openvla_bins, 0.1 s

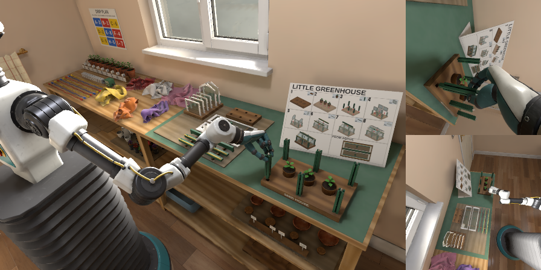R 242 80 958, 66 75 -1, 61 -53 59, 13, tips 14 31 125, 23 60 126, 6 59 126, -10 43 56, -22 41 51. Base. Camera 1555, -13 -81 -58

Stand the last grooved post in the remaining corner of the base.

128 128 128 128 128 128 0 128 128 128 128 128 128 128 128 128 128 128 128 128 128 128 128 128 128
